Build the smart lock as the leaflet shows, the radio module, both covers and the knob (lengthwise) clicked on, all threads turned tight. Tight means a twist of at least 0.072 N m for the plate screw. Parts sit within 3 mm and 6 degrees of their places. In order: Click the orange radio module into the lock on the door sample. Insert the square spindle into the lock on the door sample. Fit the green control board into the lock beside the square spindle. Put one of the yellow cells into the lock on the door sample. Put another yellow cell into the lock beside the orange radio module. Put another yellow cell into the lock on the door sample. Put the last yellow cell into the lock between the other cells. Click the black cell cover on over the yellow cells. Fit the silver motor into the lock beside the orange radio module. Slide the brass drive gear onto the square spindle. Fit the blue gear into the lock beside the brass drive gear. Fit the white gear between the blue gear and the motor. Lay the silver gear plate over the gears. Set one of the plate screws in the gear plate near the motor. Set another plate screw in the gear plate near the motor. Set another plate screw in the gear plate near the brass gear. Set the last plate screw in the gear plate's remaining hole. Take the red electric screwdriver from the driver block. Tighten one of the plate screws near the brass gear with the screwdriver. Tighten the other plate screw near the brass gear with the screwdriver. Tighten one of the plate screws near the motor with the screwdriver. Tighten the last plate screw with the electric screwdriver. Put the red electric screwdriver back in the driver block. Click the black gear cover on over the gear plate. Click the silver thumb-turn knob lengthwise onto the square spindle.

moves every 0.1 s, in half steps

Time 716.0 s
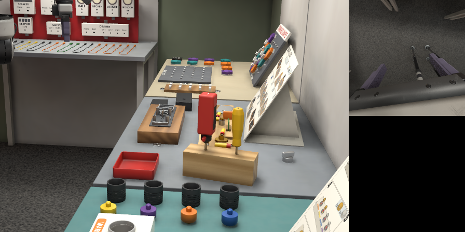C517 R397570726499600499527499404110e311535738

hold
B504499497
B513496488
B526493476
B539489465
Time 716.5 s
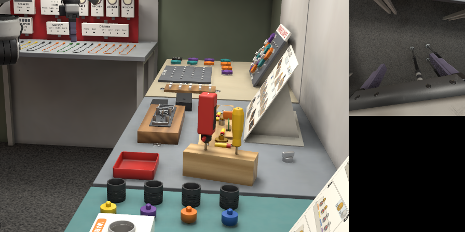C517 R408570721500600499523499403110e320535738

B550485456
B556482449
B560481445
B560481445
B558482448
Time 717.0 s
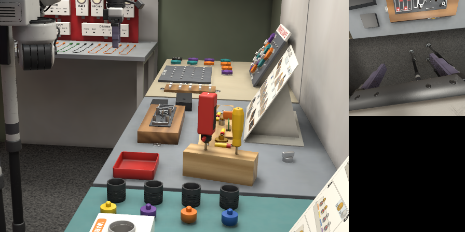C517 R452570695499600499504499400110e366535729

B552484452
B544487460
B533490469
B521494481
hold
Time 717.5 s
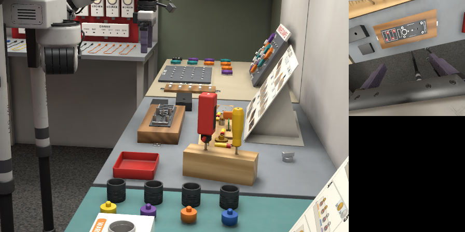C517 R476570675499600500492500400110e399535718

hold
hold
hold
hold
hold
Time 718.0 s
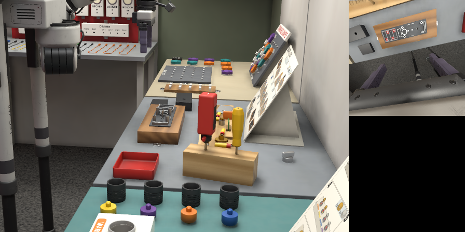C517 R475570676499600499492499400110e399535718

hold
E502503
E510521
E524547
E534568
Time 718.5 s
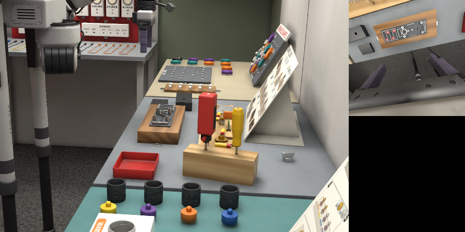C517 R475570676499600499492499400110e399535718

E535569
E525549
hold
hold
hold
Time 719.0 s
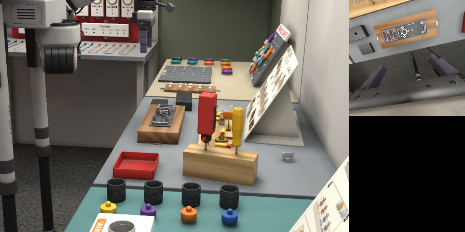C517 R475570676499600499492499400110e399535718

hold
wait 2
R514508503500500500496
R531520506500500500485
R557536511
R578550516500500500479e564510509
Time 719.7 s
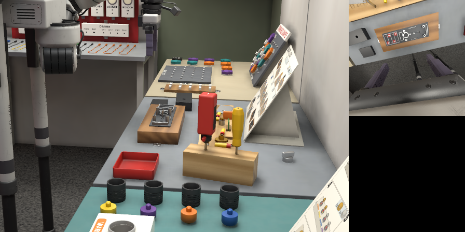C517 R481574677499600499492499400095e404536719

R596560519e576512507
R604566523502500498487e585518505
R607568524e587526503
R608568522500500498487e586530499
R608568522e589534493
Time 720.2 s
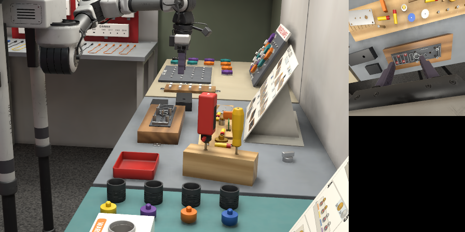C517 R508591683499600499492499400056e427542720

R607566524502500498488e588536489
R604564523e585536484
R596560519501502496491e575536482
R586558517e567534481
R580558518500500498493
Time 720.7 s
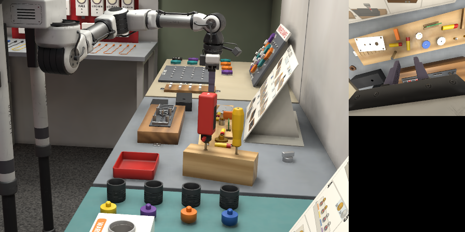C517 R532606687499600499491499400035e448551716

R572562517
R563564513502500498500
R541556508
R522542504
R507522504e502506498
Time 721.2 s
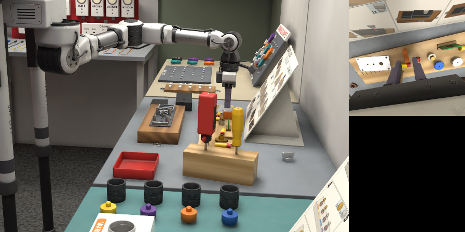C517 R548622690499600500492500400028e460561711

R502506500500500498497
hold
R500500500500500500497
R500500502500500500497
R500500500
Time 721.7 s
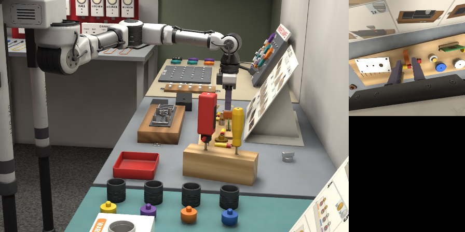C517 R548623691500600500492500400025e460560711

hold
hold
hold
R502512500
R506524501
R504532501
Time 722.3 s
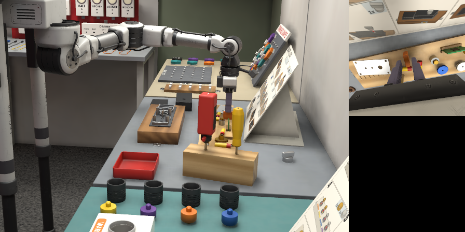C517 R549626691500600500492500400025e460562711

R502530500
R500520500
hold
hold
R500500500500500500475
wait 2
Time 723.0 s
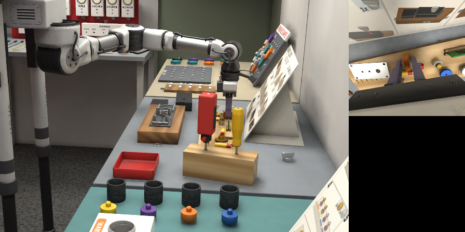C517 R549630691500600500492500400025e461564711

hold
hold
hold
hold
hold
R498484500
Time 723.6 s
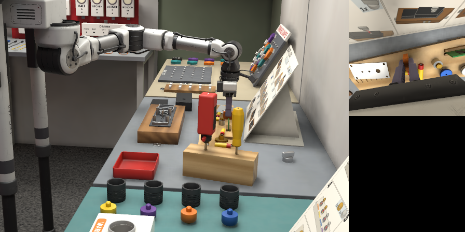C517 R549630691500600500492500400010e461564711

R490470498
R469458494e471470514
R443456489e454468524
R425462485e437472530
R416472483e431480531
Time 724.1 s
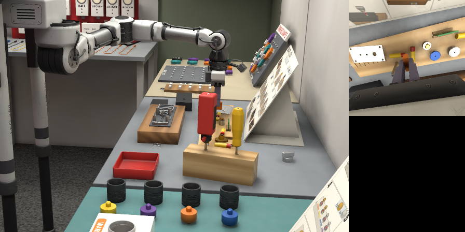C517 R536620688501600501492501400010e451558715

R410480482498500502500e427480528
R406484481e424480525
R402486478e424484522
R402486478e423490519
R406490481e424490515
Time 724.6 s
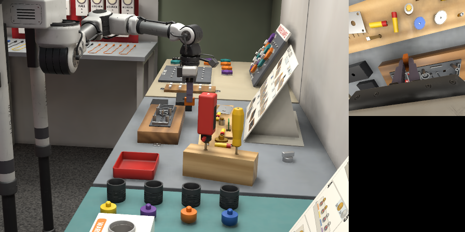C517 R510615683500600500491500400010e431553722

R414494483e429488510
R418502483
R424510483
R445520489
R469524494
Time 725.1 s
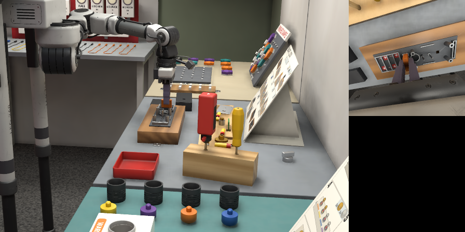C517 R492618679500600500491500400010e414553724

R488518498
hold
hold
hold
R499502504500498500500
R498504508
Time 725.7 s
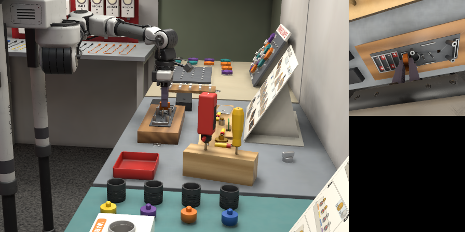C517 R491620680500600500492500400010e413554724

R499506506
R500506502
R500506500
R500506500
R500506500
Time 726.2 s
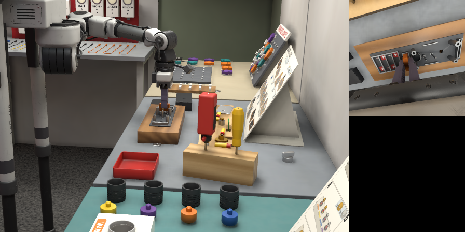C517 R491621680500600500492500400010e412555724

hold
hold
hold
R500512500500500502500
R500522498e508502500
R500524498
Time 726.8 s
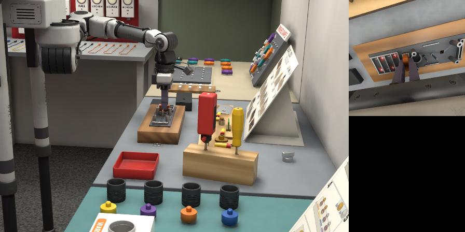C517 R491623680499600500492500400010e413555724

R500522500500500502500
hold
R500512500
R500506500
R500498498
hold
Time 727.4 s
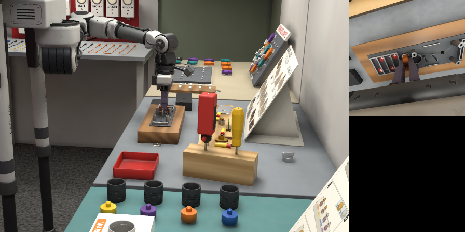C517 R491623680499600500492500400010e413555724

hold
R500496500
hold
hold
R500500500
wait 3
R500500500500500500510
R500500500500500500508
hold
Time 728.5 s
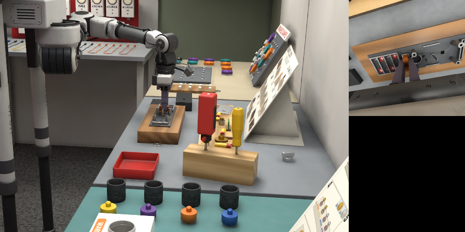C517 R491623680498600500492500400011e414555724

hold
hold
hold
R500494500
R500476500
R509460504
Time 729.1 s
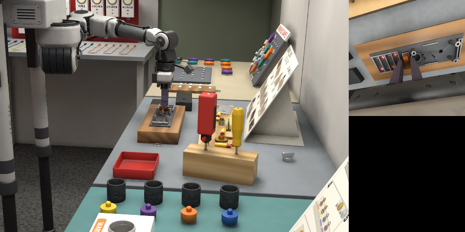C517 R491621680498600500492500400018e413555724

R532452515
R554456527
R573472535e550488494
R578486538500500498503e555494493
R578494536e555500493
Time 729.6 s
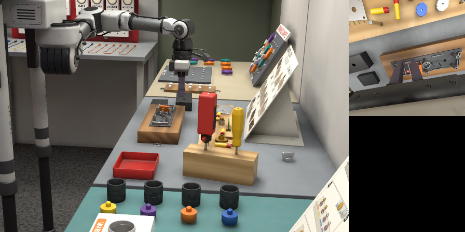C517 R508611688499600500492500400018e423551723

R571498535
R559502530
R550502524
R546502524
R546504524
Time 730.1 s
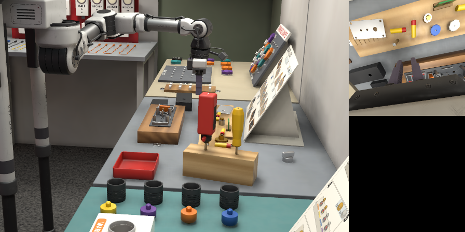C517 R523612695499600500492499400021e435553721

R548504524e537502489
R545506521
R537510518
R526512511500500498500
R513506507
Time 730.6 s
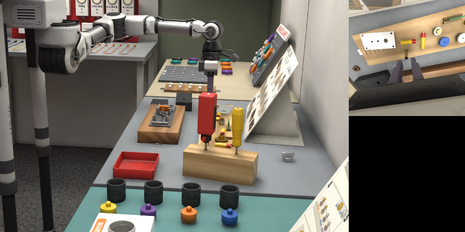C517 R532614700500600499492499400021e444555718

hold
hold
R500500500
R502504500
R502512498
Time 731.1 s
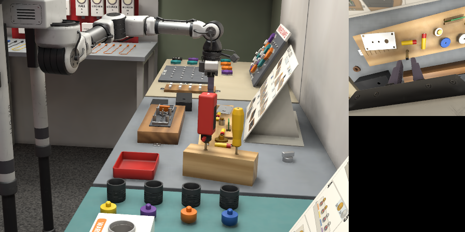C517 R533614700500600500492500400021e444556718

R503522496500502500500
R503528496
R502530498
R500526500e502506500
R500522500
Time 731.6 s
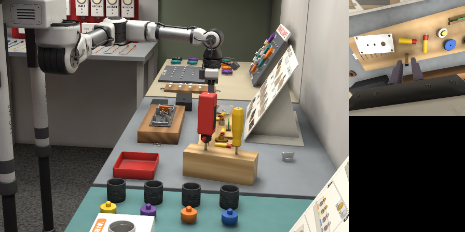C517 R533621700500600500491500400021e445559718

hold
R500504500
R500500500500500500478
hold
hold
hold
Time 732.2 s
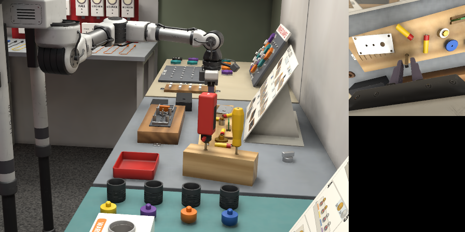C517 R533622700500600500491500400012e445559718

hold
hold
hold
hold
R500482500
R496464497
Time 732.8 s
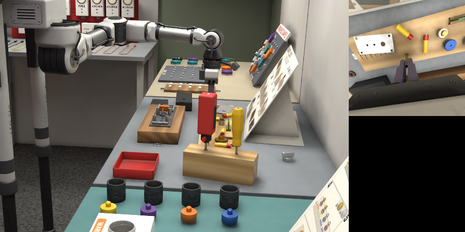C517 R533621699500600500491500400006e445559718

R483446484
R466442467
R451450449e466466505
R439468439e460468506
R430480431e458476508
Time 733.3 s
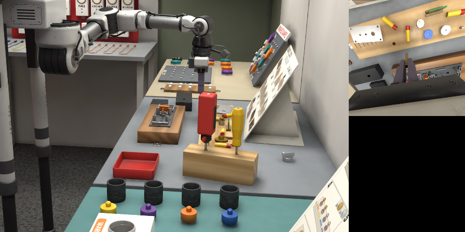C517 R523609690500600500491500400006e438551720

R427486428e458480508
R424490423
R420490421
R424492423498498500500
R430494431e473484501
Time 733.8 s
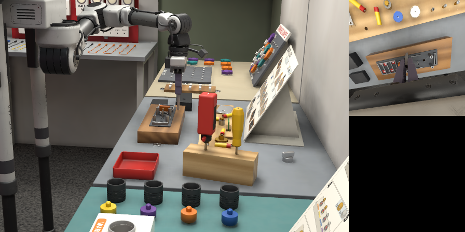C517 R501606668501600500492500400006e428547721

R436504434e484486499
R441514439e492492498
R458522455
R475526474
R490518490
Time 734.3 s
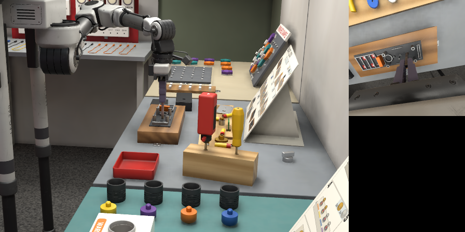C517 R489610657500600500492500400006e426546721

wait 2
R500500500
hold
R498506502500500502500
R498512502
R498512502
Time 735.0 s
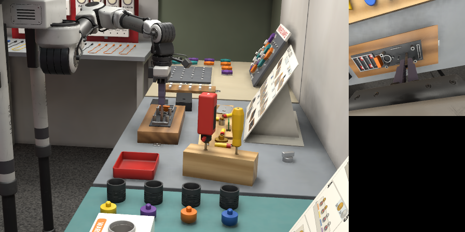C517 R489612657499600500493500400006e426547721

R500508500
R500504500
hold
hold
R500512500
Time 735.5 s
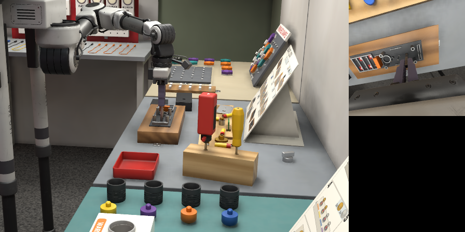C517 R489613657499600500492500400006e426547721

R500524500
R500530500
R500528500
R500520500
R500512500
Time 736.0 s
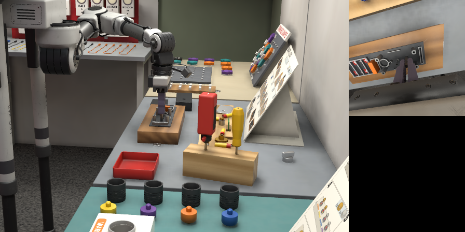C517 R489619657499600500492500400006e427551722

hold
hold
R500500500
hold
hold
hold
R500500500500500500510
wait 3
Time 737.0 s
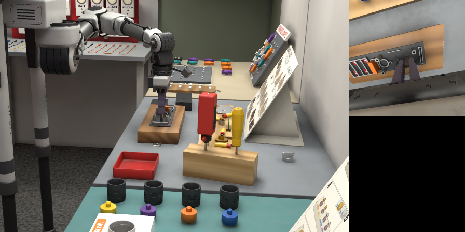C517 R489619657499600500492500400012e427551722

hold
hold
R500496500
R500484500
R504464501500500500503
R516438501
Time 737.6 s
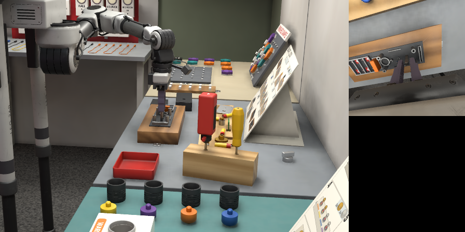C517 R489616657500600500492500400016e426549722

R538432502500500500512
R575454505e555478480
R603484506500500500521e576488477
R615506509e585502474
R615518509500500500508
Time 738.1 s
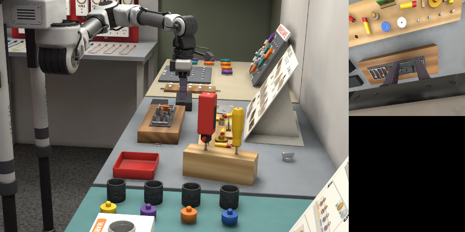C517 R509606658499600500492499400037e441546717

R610524510
R602528508502500498507
R596530509e566518468
R588532507500500498506e559520469
R580540508500500498500e555526470
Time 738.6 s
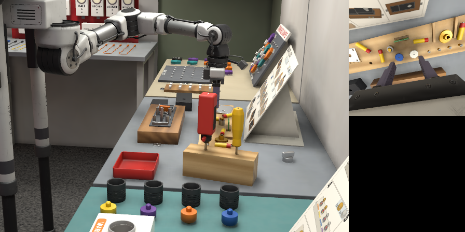C517 R536613660499600500492499400058e460552709

R564546505e546530475
R540542504e527526485
R520532502e511518494
R506516501
R500506500
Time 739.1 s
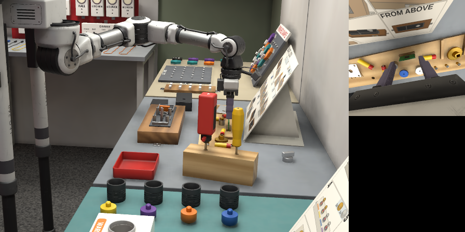C517 R546622661500600500492500400058e467557705

R500502500
hold
hold
R498512500
R498526500
R500532500
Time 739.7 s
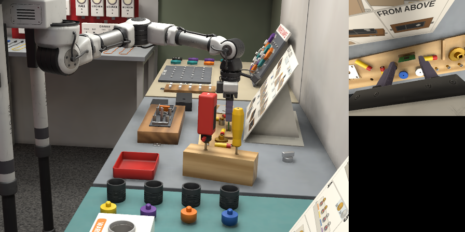C517 R545624661500600500492500400058e467559705

R500530500
R500520500
hold
hold
R500498500500500500460
R500498500500500500460
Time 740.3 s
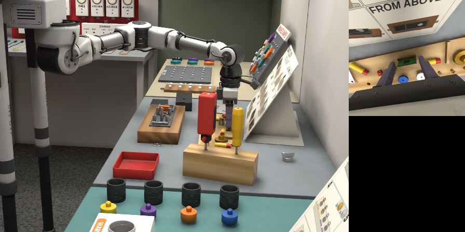C517 R546629661500600500492500400058e467561705

R500500500500500500460
hold
hold
R500500500500500500460
R500500500500500500490
R500500500500500500490
R500500500500500500490
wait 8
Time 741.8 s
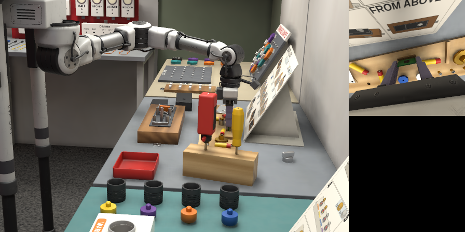C517 R546629661500600500492500400044e467561705

R500484500
R496466499500502500500e494474501
R480444496500514500500
R459430490500532500500
R432434482500554500500
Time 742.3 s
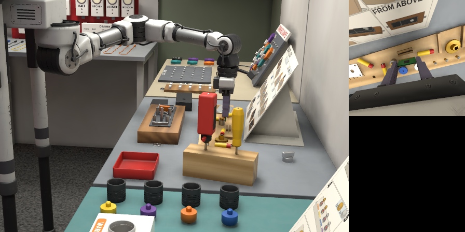C517 R541618660500600500481500402044e464555707

R411452478500570500500e447476530
R399470476500578502500e443484531
R395480473502582502500e443496531
R395484473502584502500e445502528
R395486473500584502500e446506526
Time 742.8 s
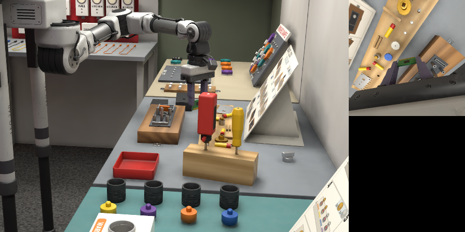C517 R516609654501600501422501438044e449552715

R393494474500582502500e449512522
R395504475500580502500e451518521
R409524478500572502500e460528518
R426542481500560502500
R454548487500538502500
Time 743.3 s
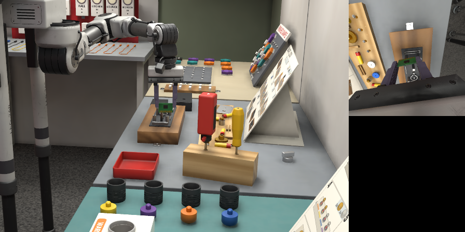C517 R490613648501600500400501500044e437557721

R479538494500516502500
R494522499
R498508500500502500500
hold
hold
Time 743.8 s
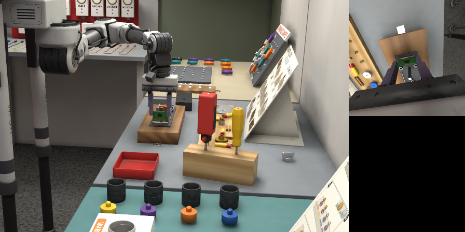C517 R488618647500600500400500509044e436561722

R502504500
R504508503500498502500
R502510502
R500508500
hold
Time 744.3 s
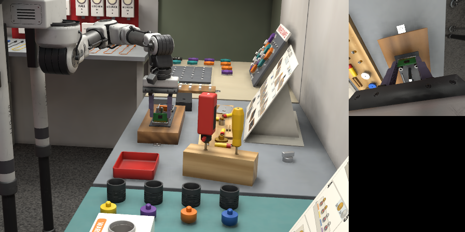C517 R488620648499600500400499508044e436562722

R500502500
hold
hold
R500506500
R500512500
R500510500
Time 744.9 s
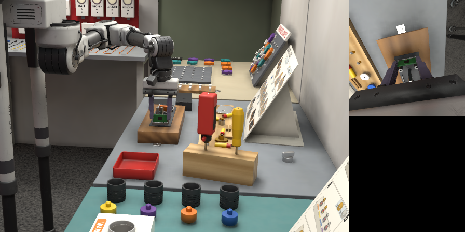C517 R488622648499600500400499508044e437563722

hold
hold
R500500500
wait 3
R500500500500500500510
hold
hold
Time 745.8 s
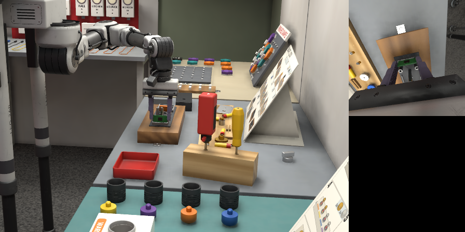C517 R488622648499600500400499508045e436563722

hold
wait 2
R500494500
R500482500
R507466505
R525450517500502500500
